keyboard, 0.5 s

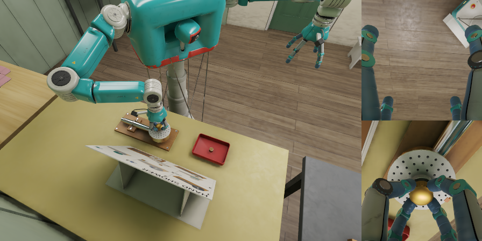R -113 701 484, -1 100 -1, 57 1 82, 24, tips 0 -19 123, 19 0 122, 0 19 123, -19 0 123. L 474 466 655, 0 100 1, -90 0 -44, 126, tips 0 73 123, 73 0 123, 0 -73 123, -73 0 123. Base. Camera 792, -2 81 59, 100 2 0

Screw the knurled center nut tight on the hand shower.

R> w1 e64 l1 x14
